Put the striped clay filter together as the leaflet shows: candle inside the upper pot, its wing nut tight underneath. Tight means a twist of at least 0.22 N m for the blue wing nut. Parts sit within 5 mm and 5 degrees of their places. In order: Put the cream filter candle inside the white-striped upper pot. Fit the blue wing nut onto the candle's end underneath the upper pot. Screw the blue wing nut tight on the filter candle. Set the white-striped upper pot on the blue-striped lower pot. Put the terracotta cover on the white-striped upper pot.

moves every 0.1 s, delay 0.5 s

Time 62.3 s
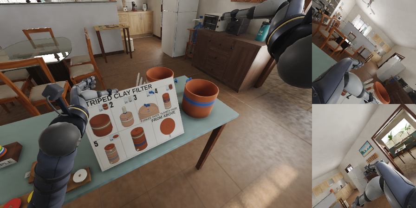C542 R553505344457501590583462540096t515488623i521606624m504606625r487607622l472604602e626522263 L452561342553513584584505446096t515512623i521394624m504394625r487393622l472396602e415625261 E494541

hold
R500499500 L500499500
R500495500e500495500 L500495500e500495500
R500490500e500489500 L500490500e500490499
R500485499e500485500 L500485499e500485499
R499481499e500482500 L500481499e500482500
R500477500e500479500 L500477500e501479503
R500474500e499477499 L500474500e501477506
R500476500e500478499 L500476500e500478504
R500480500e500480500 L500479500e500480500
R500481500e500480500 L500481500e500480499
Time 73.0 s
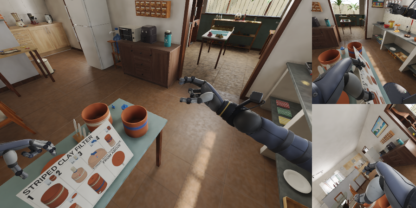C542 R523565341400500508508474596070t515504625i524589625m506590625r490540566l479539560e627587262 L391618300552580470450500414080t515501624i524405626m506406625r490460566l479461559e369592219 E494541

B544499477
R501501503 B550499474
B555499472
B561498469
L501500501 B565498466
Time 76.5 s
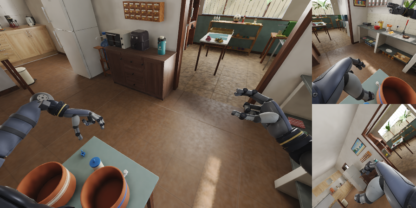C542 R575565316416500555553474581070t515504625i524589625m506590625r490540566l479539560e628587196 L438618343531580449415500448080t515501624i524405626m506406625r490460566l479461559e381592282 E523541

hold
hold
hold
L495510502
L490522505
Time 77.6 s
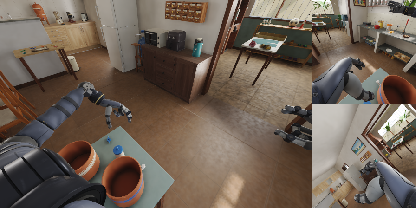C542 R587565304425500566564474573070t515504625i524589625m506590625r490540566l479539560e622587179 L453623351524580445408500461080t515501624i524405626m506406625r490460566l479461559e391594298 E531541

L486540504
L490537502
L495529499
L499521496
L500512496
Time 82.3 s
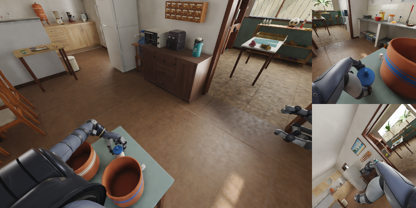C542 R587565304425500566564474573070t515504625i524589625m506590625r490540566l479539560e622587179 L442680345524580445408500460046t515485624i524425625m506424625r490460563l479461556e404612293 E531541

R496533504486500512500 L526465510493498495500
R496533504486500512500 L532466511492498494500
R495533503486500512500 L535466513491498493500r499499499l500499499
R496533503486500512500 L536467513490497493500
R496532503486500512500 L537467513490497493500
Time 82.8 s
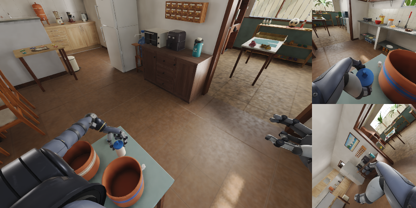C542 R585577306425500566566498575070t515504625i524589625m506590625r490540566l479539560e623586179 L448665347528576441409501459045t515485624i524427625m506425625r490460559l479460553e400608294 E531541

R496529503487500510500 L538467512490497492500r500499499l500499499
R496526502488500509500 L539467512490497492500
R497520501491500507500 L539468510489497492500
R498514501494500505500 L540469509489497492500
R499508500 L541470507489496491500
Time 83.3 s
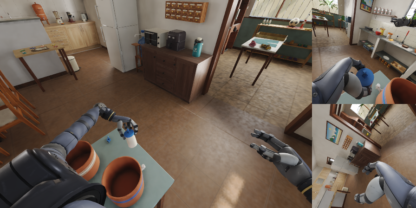C542 R583594307425499566563529572070t515504625i524589625m506590625r490540566l479539560e624585181 L465648353538563432411504455045t515485624i524427625m506425625r490459557l478459552e405609300 E531541

R500502500499500501500 L541471505488496491500
R500500499499500500500 L542472502487496490500
L543473500486496490500
L543476498486496489500e522511499
L543479495486496489500e522512495
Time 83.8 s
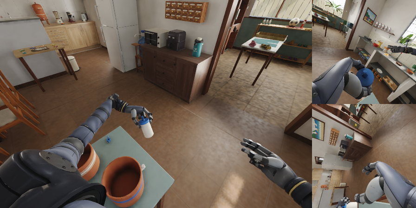C542 R581605309425500566557549565070t515504625i524589625m506590625r490540566l479539560e625584185 L489628359551539423415508448045t515485624i524427625m506425625r490458556l478458551e420612309 E531541

L541481492485495489500
L539484489485495490500
L538488486486496490500
L537490484486496489500
L535493481485496489500
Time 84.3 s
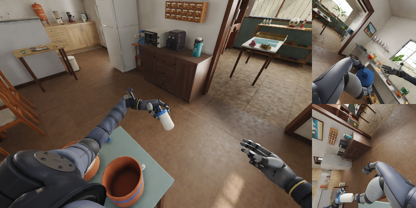C542 R581605309425500566557550565070t515504625i524589625m506590625r490540566l479539560e626584185 L511614359560511421420509441045t515485624i524427625m506425625r490458556l478458551e431616311 E531541

L533496478485496490500
L532500475485495490500e519516469
L530502473486495489500e515513470
L526504474487496490500e515512470
L523505476488497492500
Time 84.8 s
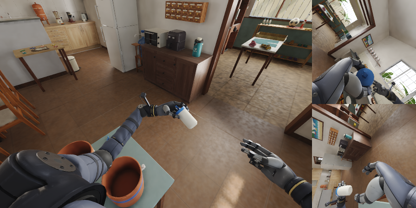C542 R581605309425500566557550565070t515504625i524589625m506590625r490540566l479539560e626584185 L532606352565478427426507433045t515485624i524427625m506425625r490458556l478458551e444625303 E531541

L518504480491498493500
L513503485494498495500
L506502492497499498500
hold
hold
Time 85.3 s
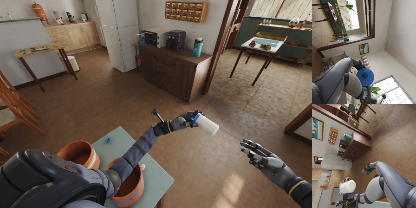C542 R581605309425500566557550565070t515504625i524589625m506590625r490540566l479539560e626584185 L548605340563448442433502426045t515485624i524427625m506425625r490458556l478458551e454633287 E531541

hold
R492500507e500505509
R484501514
R479501519
R477501520
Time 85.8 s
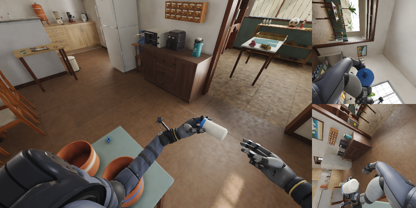C542 R581605309425500566557550565070t515504625i524589625m506590625r490540566l479539560e626584185 L553606335560440447434500425045t515485624i524427625m506425625r490458556l478458551e460636278 E531541

R478500519
R481500517
R483500514
R486500512
R492500507
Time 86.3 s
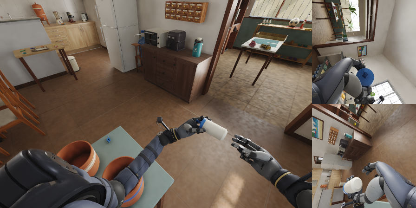C542 R573606316425500566557550565070t515504625i524589625m506590625r490540566l479539560e623592194 L553606335561440447434500425045t515485624i524427625m506425625r490458556l478458551e459635278 E531541

hold
hold
R500500499
hold
hold
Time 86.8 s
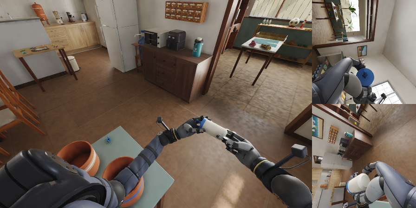C542 R565606323425500566557550565070t515504625i524589625m506590625r490540566l479539560e620600203 L553606335560440447434500425045t515485624i524427625m506425625r490458556l478458551e460635278 E531541

Rt500505500i500495500m500495500
hold
Ri500495500m500495500
Rt500504500i500495500m500495500 Lt504477496i498511498r500499499
Rt500504500i500495500m500495500
Rt500504500i500495500m500495500
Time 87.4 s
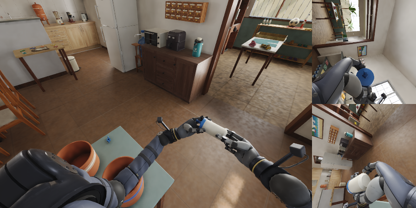C542 R565606323425500566557550565070t515505625i524589625m506590625r490540566l479539560e619600203 L553606335560440447434500425045t515485624i524427625m506425625r490458556l478458551e460635278 E531541

Rt500504500i500495500m500495500
Rt500504500i500495500m500495500
Rt500504500i500495500m500495500
Rt500499500i500499500m500499500 Lt501477496
Rt501513498i499495499m500494498r500500499l500500499
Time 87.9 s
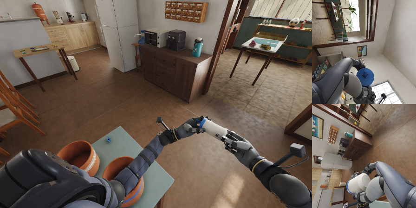C542 R565606323425500566557550565056t515511625i524581625m506582625r490540566l479539560e619600203 L553606335560440447434500425045t516486624i524427625m506425625r490457556l478458551e460635278 E531541

Rt502527494i499488497m500488496r500500497l500500497
Rt503537490i498483497m500483495l501500497
Rt503534491i498483497r500500497
Rt503536489i498481496m500481494r500500497l501501497
Lt500477496
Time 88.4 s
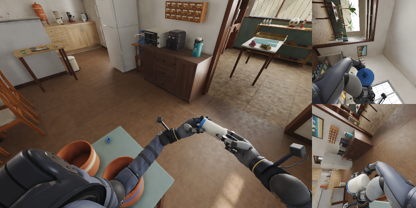C542 R565606323425500566557550565048t515514625i524576626m506577626r490540566l479539560e619600203 L553606335560440447434500425045t517486624i523427625m506425625r490457555l478458551e460635278 E531541

Rr500500497
Rr500500497l500500498
hold
Rr500501497l500500498 L500500500t500488499i499505499m500506499
Lt501500500i500500501m500501500
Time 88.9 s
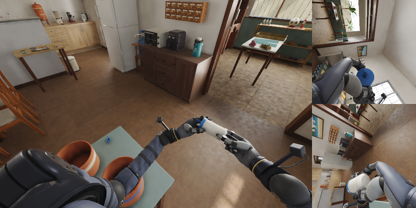C542 R565606323425500566557550565044t515517624i524576625m506576625r490540562l479540556e619600203 L553606335560440447434500425045t516486624i523427625m506425625r490457555l478458551e460635278 E531541

Lt500501500i500498500m500498500
Rr499501499l500501499 Lt500502500i500497500m500497500
Lt500503500i500496500m500496500
Lt500507500i500490500m500492500r500501502l500501501
Rr500502499l500501499 Lt500513500i500484500m500486500r500502506l501502505
Lt500509500r500501504l500502504
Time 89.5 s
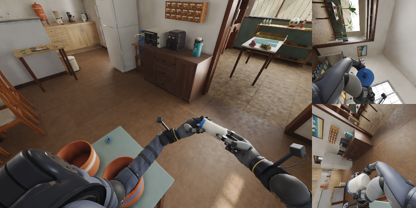C542 R565606323425500566557550565044t515517624i524576625m506576625r490541557l479540552e619600203 L553606335560440447434500425047t515487624i523426626m506425625r490457555l478458551e460635278 E531541

Lt500504500m500492500r500503504l501502506
Lr500501505
L496504502l501501504
L490510508
Rt505535489 L484515515499499500500r500500502
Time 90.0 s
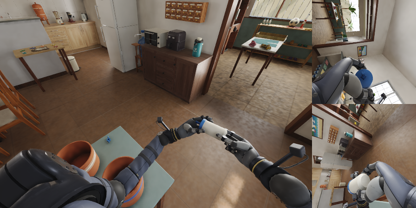C542 R565606323425501566557550565044t515517624i524576625m506576625r490542556l478541551e619600203 L553606335560440447434500425064t515495624i523416626m506416625r490458558l478459552e460635278 E531541

L482518520499499501500r500500501
L483519526498498504500
L485517531496496507500
R501497500500499498500 L488515535494495510500
R505493501499498495500 L493512537493494512500
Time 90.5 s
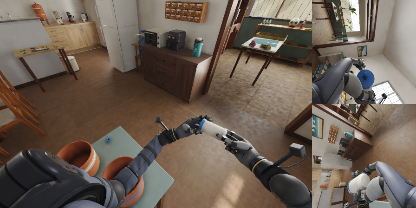C542 R565606323425501566557550565044t515517624i524576625m506576625r490543556l478542551e619600204 L551608336561440447434500425076t515499624i523408626m506408625r490460565l479461559e459635279 E531541

R509489502498496492500 L497509537492492514500e485493520
R513486504498494489500 L500507537492492515500
R515483505497493487500 L501505537492492515500
R517482505497493485500e517454509 L501506536492492515500
R517483504497492485500 L500506535491492514500
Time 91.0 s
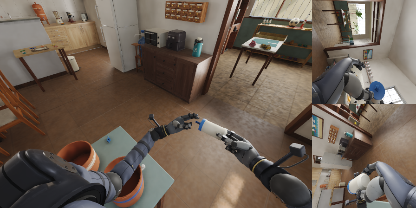C542 R565606323425502566558549565044t516517624i524576625m506576625r490543556l478542551e620599204 L543618352569443455439489422076t515499624i523408626m506408625r490460566l479461559e455634286 E531541

R517484504497492485500 L498506535491492514500
R517485505497493484500 L495508533492492515500
R516486505496492484500 L493510531492492515500
R516487505496492485500 L489512528492492515500
R516489505497492485500 L485513526492492515500
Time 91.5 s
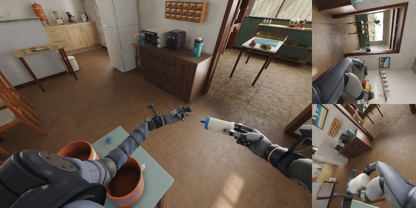C542 R573598325420524556560538570044t516517624i524576625m506576625r490543556l478542551e630575209 L543623375589461475460460418076t515499624i523408626m506408625r490460566l479461559e446627301 E531541

R516491505497492485500 L482515523491492515500e479464529
R516491505497492485500 L479516521491492515500
R515492505497492484500 L476517519491492515500
R515494504497493484500 L474518516491492515500
R515495505497493485500 L472518514491492515500
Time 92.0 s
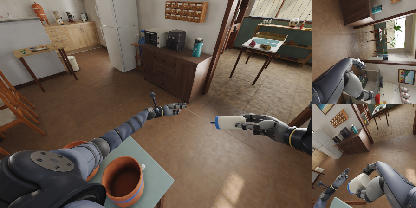C542 R582592328424550541559526577044t516517624i524576625m506576625r490543556l478542551e632562213 L540630393599485494486440422076t515499624i523408626m506408625r490460566l479461559e436613316 E531541

R515497505497492485500 L470518512492492514500
R515498505497492485500 L468518510492491514500
R515500505497493485500 L466519508491492515500
R515501504497493484500e497489511 L465517505491492515500e497496502
R514502504497493484500e497489511 L464517503492492515500e492490503
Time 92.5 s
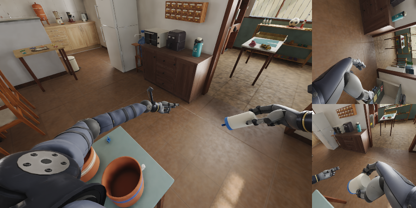C542 R591589330437573527553514584044t516517624i524576625m506576625r490543556l478542551e631556219 L527640404599513509515428432076t515499624i523408626m506408625r490460566l479461559e430600325 E531541

R514503505497492485500t502535489e496491512 L461517500492492514500
R514505505496492485500e496496512 L460516499492492514500
R515506505497493484500e496496512 L459516496491493515500
R514508504497493484500e496495511 L458515495491493515500
R513509504497493486500 L456514492492492515500
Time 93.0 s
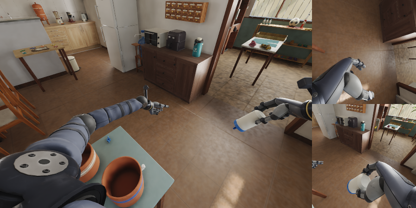C542 R599590332456588515544506590044t516517624i524576625m506576625r490543556l478542551e630552224 L511651409590538518542426447076t515499624i523408626m506408625r490460566l479461559e427597326 E531541

R512508503497493487500 L456513489492492514500
R510507502498495489500 L455512486492492514500
R507505502499496492500 L455510483491493515500
R504503501499497495500 L454508481491493515500
L454507480492492514500
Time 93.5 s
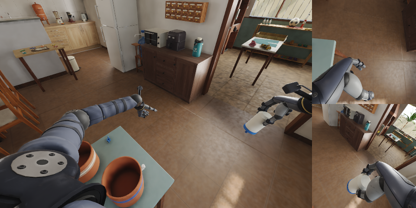C542 R609594335485599504530501595044t516517624i524576625m506576625r490543556l478542551e627549231 L485661407571567522570436468076t515499624i523408626m506408625r490460566l479461559e421591327 E531541

L454507478492492514500
L454506477492493514500
R500499499 L455506477492493514500e490493497
L455506477491492514500e492494497
L456506478492493514500e494497498
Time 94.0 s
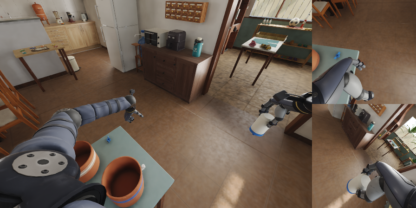C542 R614598336500600500522500597044t516517624i524576625m506576625r490543556l478542551e626549233 L462667400549585520587453487076t515499624i523408626m506408625r490460566l479461559e415589325 E531541

L459508479492493513500
L462510481493493512500
L466514483494494511500
L475517487495496508500
L487518493497498504500
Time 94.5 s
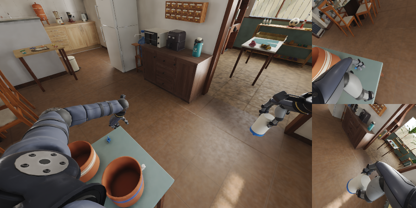C542 R614598336500600500522500598044t516517624i524576625m506576625r490543556l478542551e626549233 L433672386520597510598479508076t515499624i523408626m506408625r490460566l479461559e408585322 E531541

R500499500 L495514498
L498507499500500501500
hold
hold
hold
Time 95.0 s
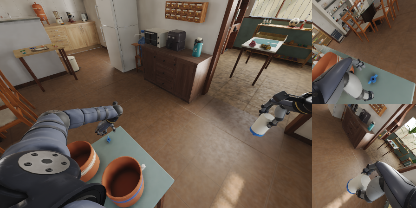C542 R614598336500600500522500598044t516517624i524576625m506576625r490543556l478542551e626549233 L415678377501600500598499519076t515499624i523408626m506408625r490460566l479461559e408588321 E531541

hold
L500510499t500496500i500503500m500504500
L499521499t500488500i500511500m500512500
L499526499t500488500m500512500
L499525500t500488500i500510500m500512500
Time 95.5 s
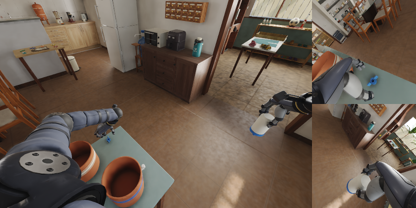C542 R614598336500600500522500597044t516517624i524576625m506576625r490543556l478542551e626549233 L414682377500600500598500519076t515499624i523408626m506408625r490460566l479461559e410590321 E531541

L500522499500499500500t500491500i500510500m500505500
L500517499t500497500i500505500m500505500
L500509500t500498500i500505500m500504500
L499503499t500501500m500501500
Lt500493499i500505499m500503499
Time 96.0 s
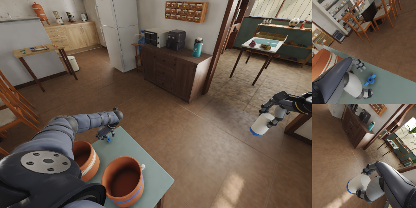C542 R614598336500600500522500598044t516517624i524576625m506576625r490543556l478542551e626549233 L414691376500600499598500519055t515488624i523418626m506419625r490460566l479461559e416596321 E531541

Lt501484497i500509498m500506498r500500498l500500498
Lt501479496i499512498m500510498r500500497l501500497
L500501500
Li500506499m500506499r500500497l501499497
Lt500496500i500506499m500503500r500500497
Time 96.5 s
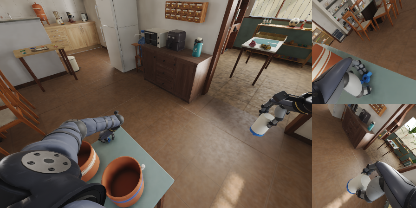C542 R614598336500600500522500598044t516517624i524576625m506576625r490543556l478542551e626549233 L413697376500600500598500520043t515483624i523425626m506425625r490460566l479461559e419599321 E531541

L501498500i500507499m500503500l500500498
L501489500t501494499i499507499m500503500r500500497l500500498
L503479501501501499500t501491498i499507499m500504500l500500498
L512474501501503496500i499507499r500499497l500499498e481480501
Rt501535490m499482495 L523475501502504494500t502490497m500504499l500499498
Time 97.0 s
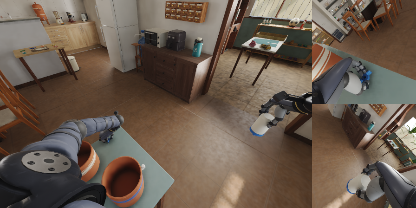C542 R614598336500600500522500597044t516517624i524576625m506576625r490543556l478542551e626549233 L413697376500600499598500520018t516467622i523434624m506434623r490460562l479461556e419600321 E531541

L533480503502506491500t502489497i499509498m500505498
L541486505503508489500r499499499l500499499
L546491505503509488500t502491498i499508498m500504499l500499499
L548494505503509487500t502493499i499506499m500502500r499498499
L550496505504509487500
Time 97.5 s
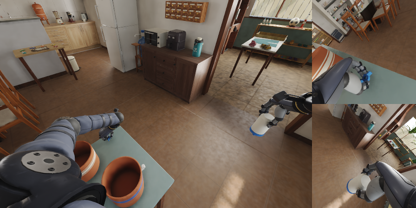C542 R614598336500600500522500598044t516517624i524576625m506576625r490543556l478542551e626549233 L418688377503600501598496517017t515468623i524436625m506436625r491460558l479460553e412592321 E531541

L550496505504509486500t501492498
L550496505504510486500i499506498r500499499e507502504
L550496505504510487500
L551496505504509487500
L550496505504509486500
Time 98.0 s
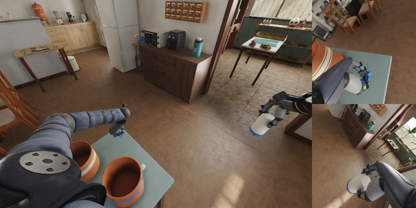C542 R614598336500600500522500598044t514517624i524576625m505576625r490543556l478542551e626549233 L442682379525597504597475501018t516469624i524436626m506437625r490458556l478458551e412592322 E531541

L550496505504509486500
L550496505504509486500t502491497i499507498m500503499
L550495504504509486500t502490497
L549492504504509486500t502489497i499508498e516505504
L549489502505509486500m500504499
